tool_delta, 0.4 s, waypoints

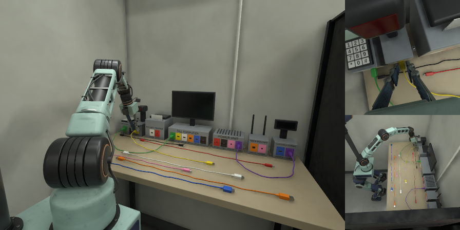R -243 301 1077, 14 93 33, 92 0 -39, 25. Base. Camera 363, 0 19 98, 100 -2 0

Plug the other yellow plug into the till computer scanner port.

R497510472
